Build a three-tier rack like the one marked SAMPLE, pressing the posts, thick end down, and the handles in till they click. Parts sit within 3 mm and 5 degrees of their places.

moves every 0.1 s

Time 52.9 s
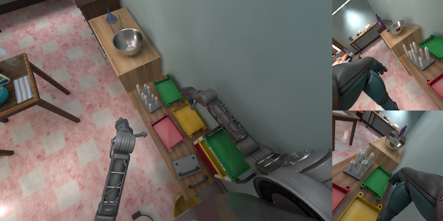C569 R535700344501600500449501586096t515488623i521606624m504606625r487607622e597643249 L451682290500600499551499414096t515512623i521394624m504394625r487393622e446646180 E470569

hold
R500497500 L500497500
R500492500e500492500 L500491500e500492500
R500486500e500485500 L500486500e500485500
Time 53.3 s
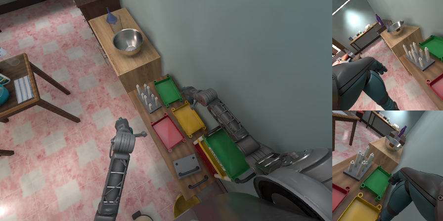C569 R535698344501600500449501586096t515488623i521606624m504606625r487607622e597643249 L451681290500600499551499414096t515512623i521394624m504394625r487393622e446646180 E470569

R500486500e499483500 L500486501e500483500
R500492500e499491500 L500493500e500491500
Re500497500
hold
hold
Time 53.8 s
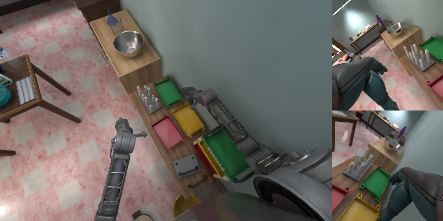C569 R533697345501600500449501586096t515488623i521606624m504606625r487607622e594640249 L449680291500600499551499414096t515512623i521394624m504394625r487393622e442643181 E470569

hold
B502500500
B508500500
B518500500
B529500500
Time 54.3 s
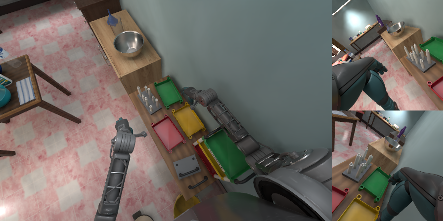C570 R533701344501600500449501586096t515488623i521606624m504606625r487607622e593644249 L448684291500600499550499414096t515512623i521394624m504394625r487393622e441647181 E470569

B540500500
B550500500
B558500500
B564500500
